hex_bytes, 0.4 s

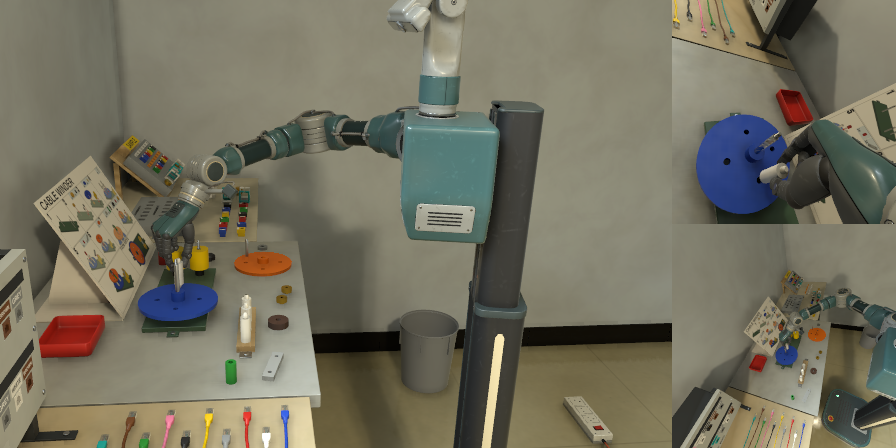R -338 537 1263, -1 100 0, -64 -1 -77, 8, tips 15 28 124, 16 58 126, 7 45 63, -10 43 56, -22 42 51. Base. Camera 1456, 1 32 95, 100 -3 0

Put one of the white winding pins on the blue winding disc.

8027E18C3800800800FFF800800800800800800800800800800800800800800800800800800
